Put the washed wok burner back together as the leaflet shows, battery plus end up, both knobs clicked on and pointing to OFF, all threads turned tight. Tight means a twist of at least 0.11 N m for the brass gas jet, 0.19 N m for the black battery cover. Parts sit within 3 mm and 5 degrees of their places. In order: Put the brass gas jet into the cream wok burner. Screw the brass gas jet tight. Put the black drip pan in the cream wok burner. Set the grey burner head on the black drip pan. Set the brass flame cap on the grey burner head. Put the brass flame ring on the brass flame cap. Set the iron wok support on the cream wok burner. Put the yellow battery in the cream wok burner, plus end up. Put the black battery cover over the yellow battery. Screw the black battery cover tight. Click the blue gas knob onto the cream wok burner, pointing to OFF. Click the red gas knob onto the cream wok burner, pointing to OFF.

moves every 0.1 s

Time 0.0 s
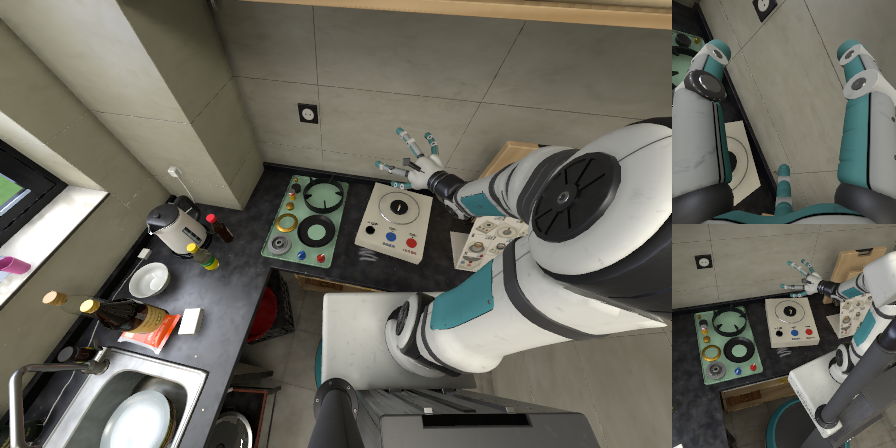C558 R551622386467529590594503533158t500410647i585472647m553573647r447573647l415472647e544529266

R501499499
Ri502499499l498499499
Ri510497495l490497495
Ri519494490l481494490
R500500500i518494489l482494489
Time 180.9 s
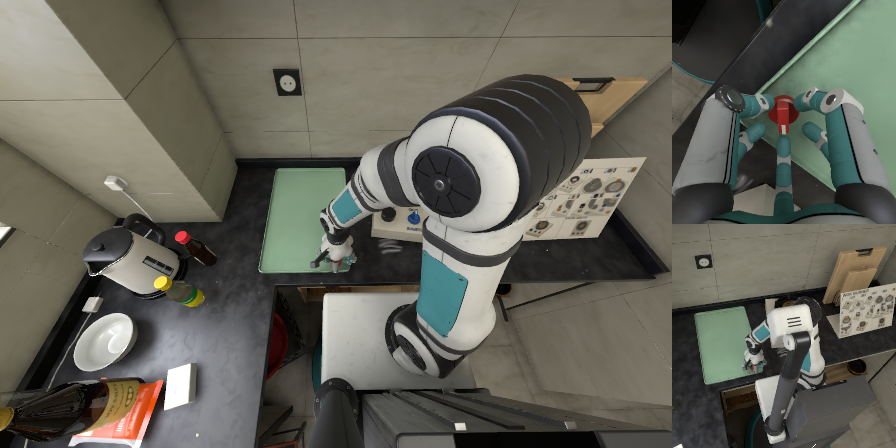C558 R498683328500600499510501599045t500469646i529491647m518525647r482525647l471490647e527533285

Rt500501500i498500500m498498500r501499500l502501500
Rt500505500i495501500m496496500r503496500l505502500
Rm496496500
Rt500505500i495502500m496495500r503496500l505502500
Rt500505500i495502500m497495500r503496500l505501500
Rt500505500i495502500m497495500r503496500l505501500
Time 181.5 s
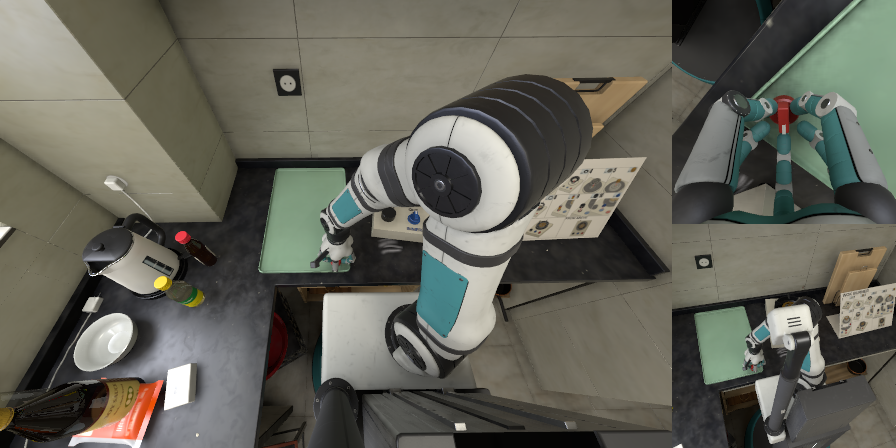C558 R498683328500600499510501599032t500476646i523492647m514519647r485520647l477493647e527533285

Rt500505500i495502500m497495499r503496500l505502500
Rt500505500i495502500m496495500r503496500l505502500
Rt500499500i500499500m497495500r503496500l505502500
Rm497496500r502498500l506502500
Rm496495499r500500499l506502499
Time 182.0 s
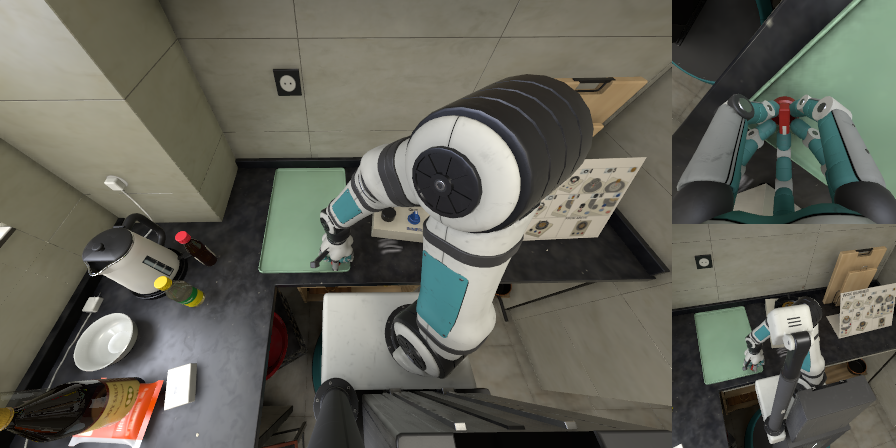C558 R498683328500600499510500599021t500478647i521494647m509512647r489515647l484495647e527533285

Rm496495499l506502499
Rm498497500l505502500
Rt500505497i492502496m496495496r504494497l506502496
Rt500513494i481506490m489486488r511485491l517505489
Rt500520489i473509483m483478479r516478483l526508480
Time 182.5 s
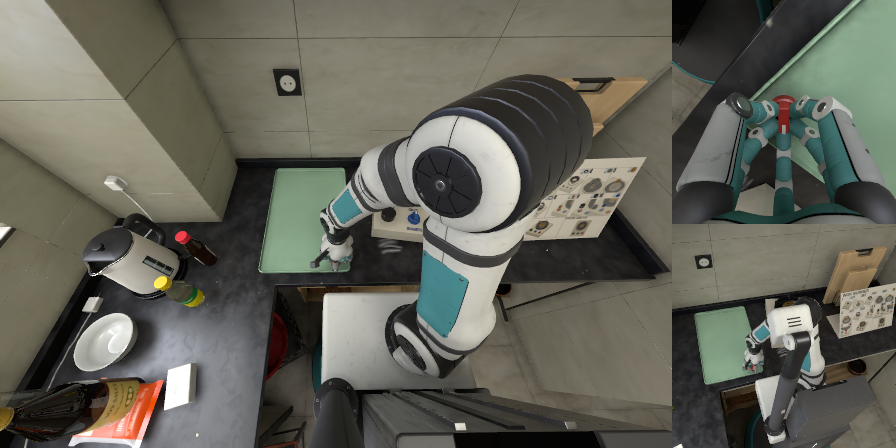C558 R498683328500600499510500599015t500480645i518496645m508508646r491512645l489495646e527533285

R501498500t500519489i475506484m481478478r515480483l526512478
R501492500i477502485r514483485l524516479
R502486501t500510495i484498492m485486487r510490492l516514487
R508481507502494501500t500509495i484497492l514514488
R515477517504489502500i484496492l515515487
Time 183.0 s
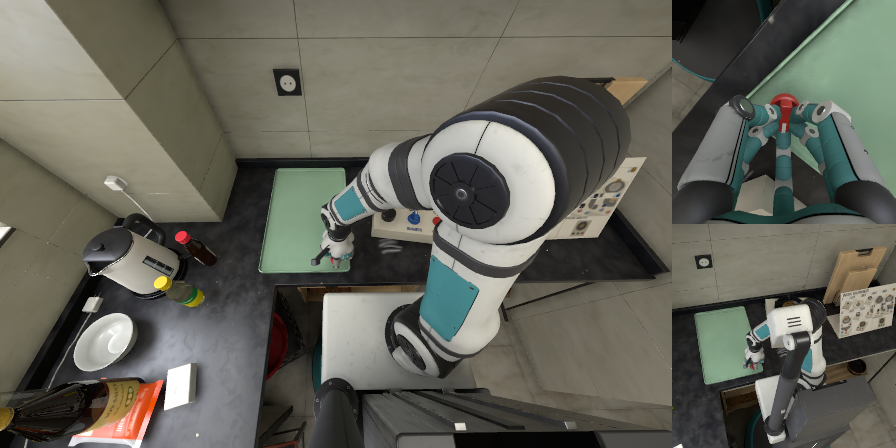C558 R499678330500600501506499600011t500483644i516499644m508507646r492510644l491494645e531532281

R527473526506491503500m484485485l515516487
R536471533509495503500i482496491m483484484r511488491l517516486
R543471533511498502500i482495491r511488490l516517485
R546471530511499500500t500512493i479496489m481482481r512486488l519518482
R549472526511498498500t500514492i477496487m479480479r514484486l521520480
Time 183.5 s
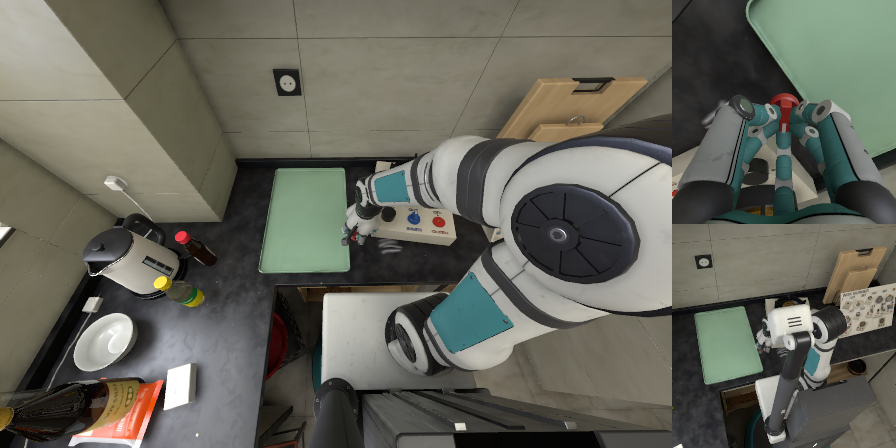C558 R518663346494599516497484599011t500483644i516498644m508507646r492510644l491494645e541529267

R552473523511495496500t500515491i476496485m479480478r515483484l522520478
R555476520510489493500l522521478
R557481518506484490500i476495485l521521479
R559488518499486490500
R561494519493490492500i476494486m478480478l520522479
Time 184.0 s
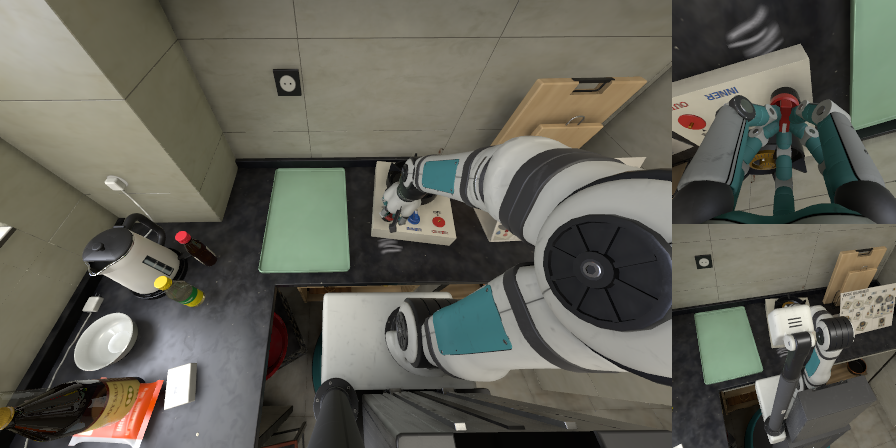C558 R547652358500596527475474593011t500484644i516499644m508507646r493510644l491495645e543529261

R562499516489493494500
R563502512488496497500i476493486r515483484
R563505507488497499500
R561507503488496500500t501514492i475492486m477480477l520523479
R552509499490492501500
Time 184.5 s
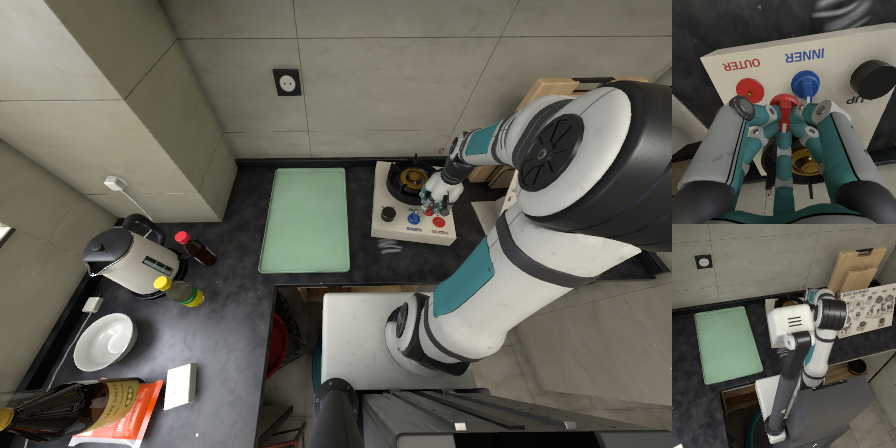C558 R580653362502600507464494593011t500483644i516498644m508507646r493510644l491495645e550531281

R540511497492490501500t501514492i475491486l520524479
R522516497496492500500
R507519499499495500500
R500512499i475490486m476481476l519525478
R500504499
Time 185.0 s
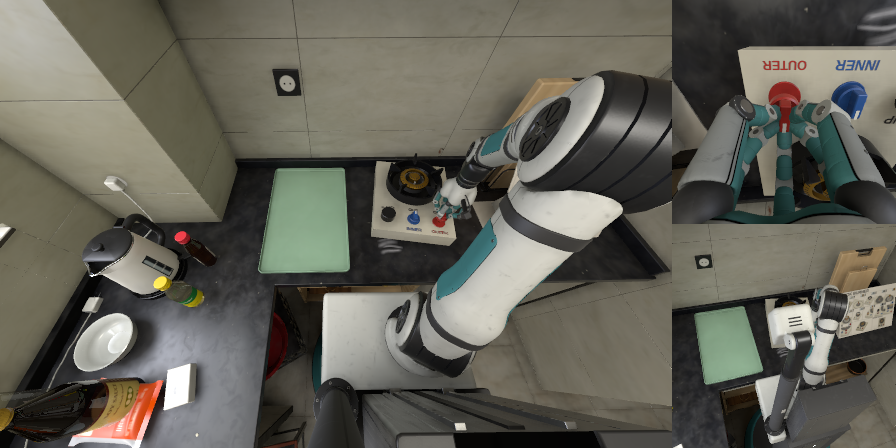C558 R591661361499600499453500588011t500483644i516498644m508507646r493510644l491495645e556535290

hold
hold
Rt501513492m475481476r516483483l519526478
hold
R499499499
hold
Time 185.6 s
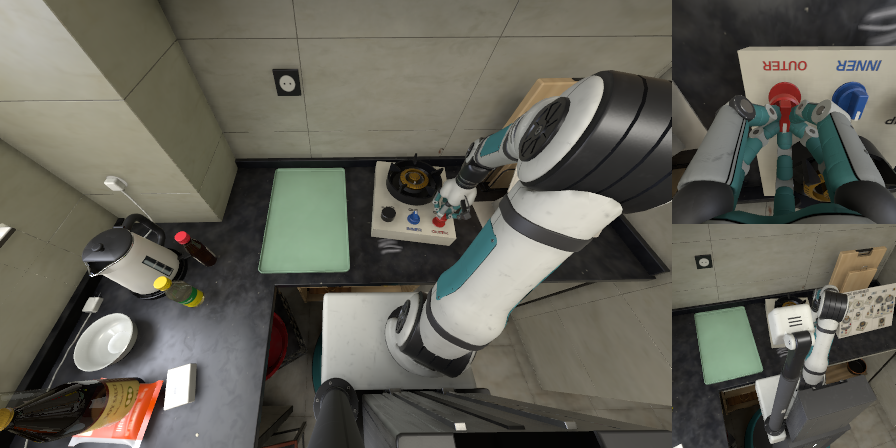C558 R591661361500600500454500589011t500484644i516498644m508508646r493511644l491496645e556534290

R500499499
Rt501513492m474481475r516482483l518527478
Rt501513492
Rt501513493
R500501498500499500500t501513493l519526478
R500502498501498501500t501513493m473481475
R501504498t501513493
R501505498t501513493i476489487
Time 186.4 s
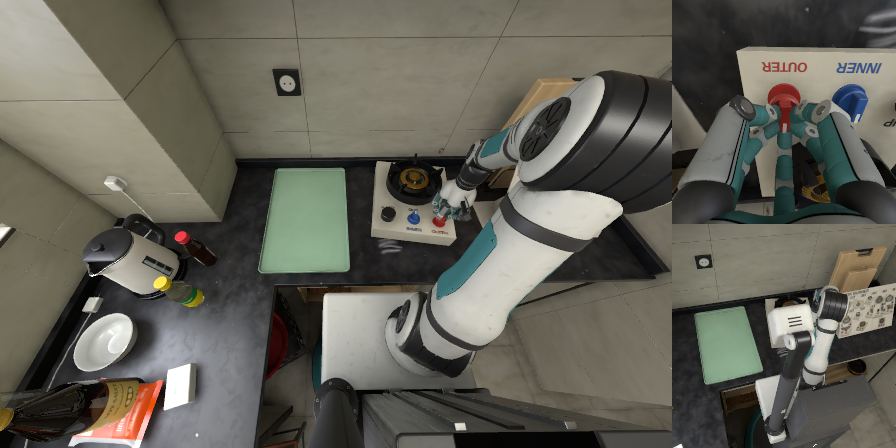C558 R591662361499600500452499588011t500484644i516498644m508508646r493511644l490496645e557535290

R500505499t502513493
R500505499t502513492m473481474
R500505499t502513492
R500505499t502513493m472482474
R500505499t502512493
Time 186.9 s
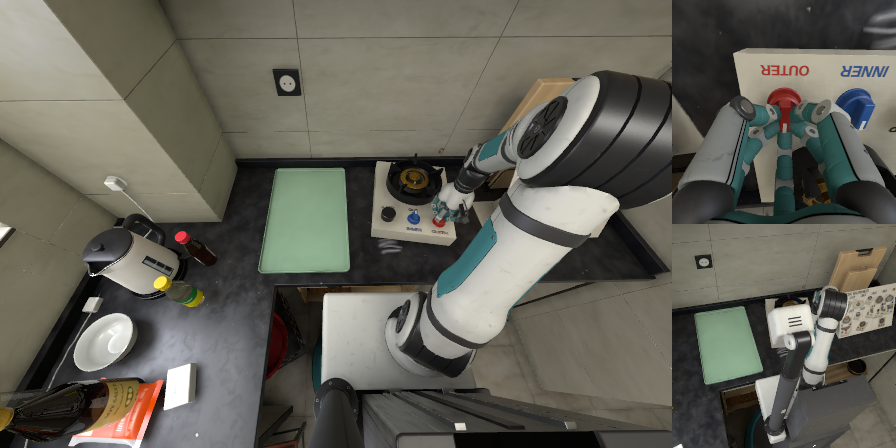C558 R591665361499600500452499588011t500484644i516498645m508508646r493511644l490496645e558535292

R500505499t502512493
R500505499t502512493
R500507499t502512493
R500509499t502512493
R500511499t500515491i476504484m482478480r513481484l524509481
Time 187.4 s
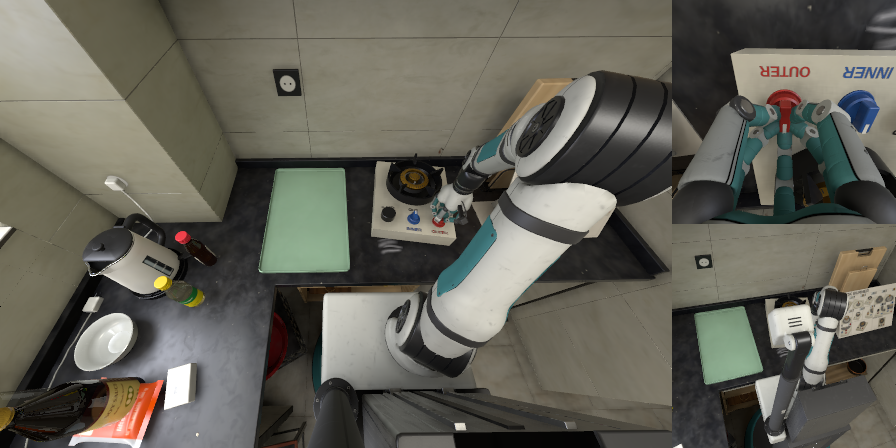C558 R591667361499600501452499588011t500484644i516498644m508508645r493511644l490496645e558536293

R500512499
R500514499
R501500500500500500500
R501500499
hold
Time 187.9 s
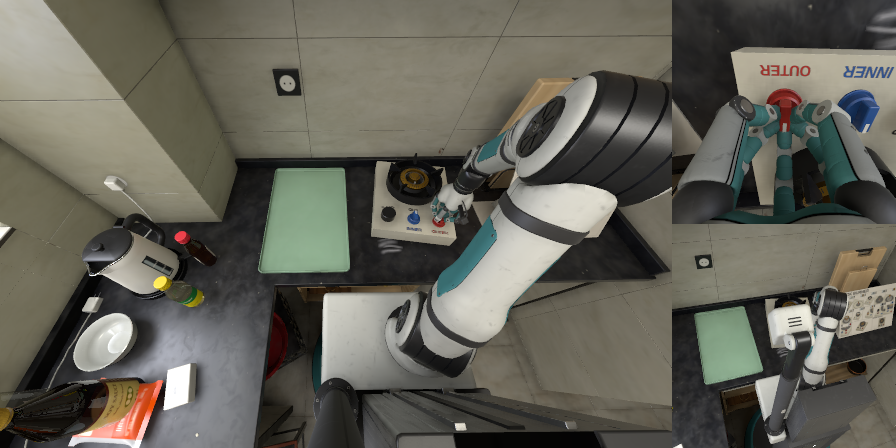C558 R591666361499600501451499587010t500483644i516499644m509507646r493510643l492494645e558536293

hold
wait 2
R500500498t500513492i479503487m483482483r511484487l520510485
R500500498499501499500t500506497i491501495m492492494r505493495l509504494
R500499498t500499500i500500501m500499500r501500500l500500499
R500498498500500500500i501500500m501500500r500500499l499500500
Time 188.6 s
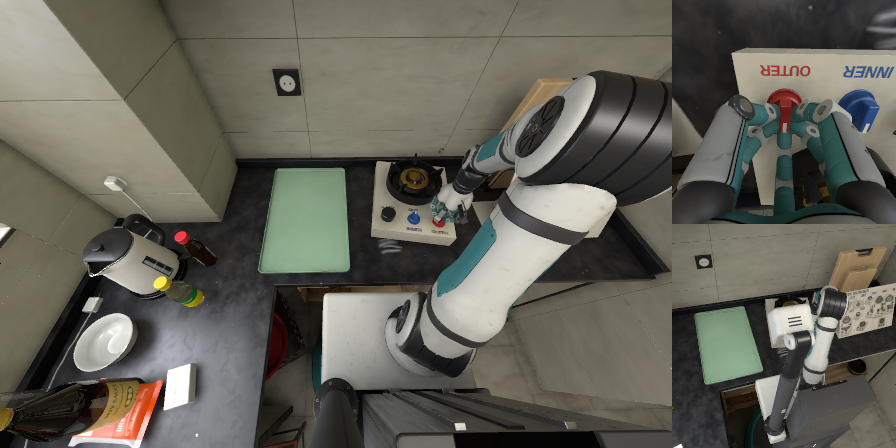C558 R591666361499600500452500588013t500482645i518499645m510508646r493511644l490493645e558536293

R500494498m500500499r500500499
R500487498t500499500i500499499m500500499r500500499
R500477498503501498500t500498499i500499499m501501499r499501499l498499499
R501468498507501496500t500494500i504497500m504505499r496505500l492498500
R501458497513500493500t500489501i509495501m507512500r492510502l484497501
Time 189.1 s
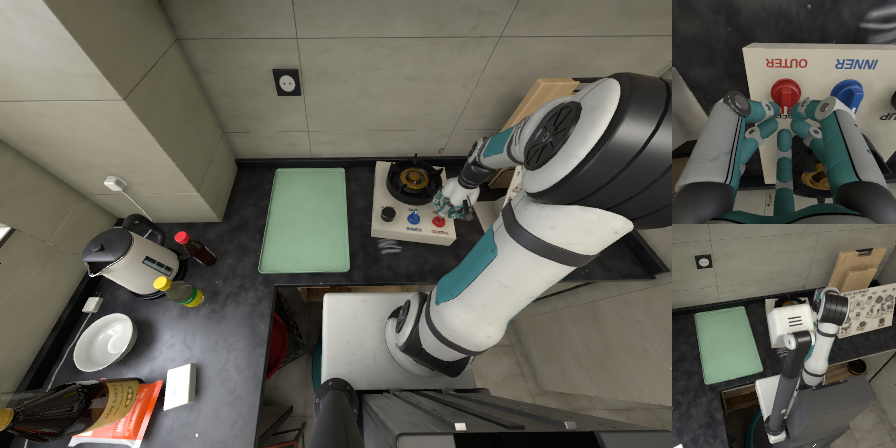C558 R591655360503600507452495588022t500477645i521496645m512512645r490515644l486492645e554533285

R501451497518500491500t500487502i512493502m509516501r491512503l482497502
R499450498517500491500t500486501i513493501m509515501r491512502l483497501
R498454500512500493500t500487501i513494501m508513501r491512501l485497501
R498463501508500496500t500489501i512496501m507511501r492511501l487497501
R499474500506500497500i507497500m504507500
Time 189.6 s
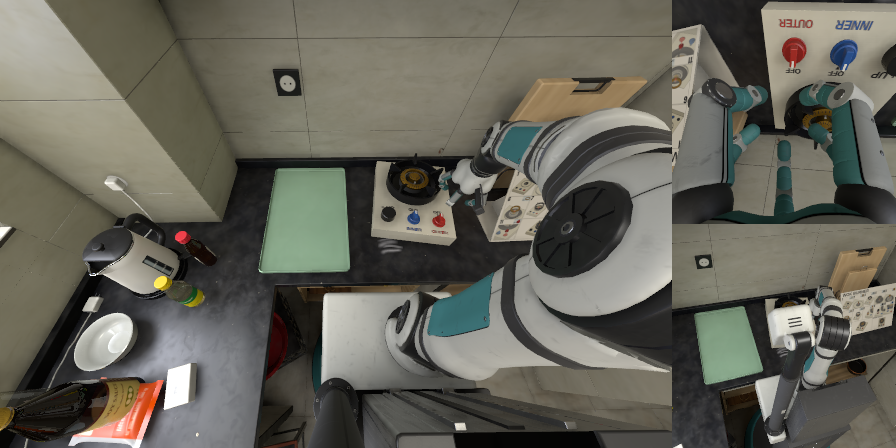C558 R591631361516594531451480585066t500457647i539488647m524532647r477532647l462488647e542529260

R500486500t500498500i503499500
Rt500501500
R501500500500500500500
hold
hold
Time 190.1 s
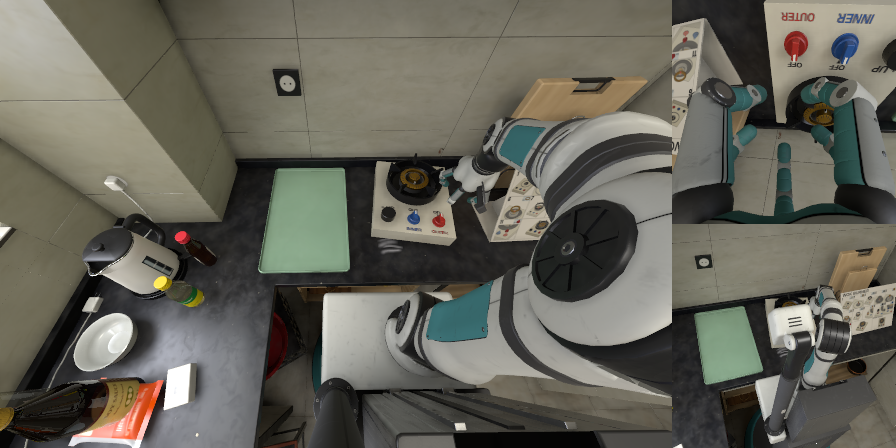C558 R591629361517593533450479584069t500457647i541487647m525534646r475535647l459487647e540529257

hold
hold
hold
hold
hold
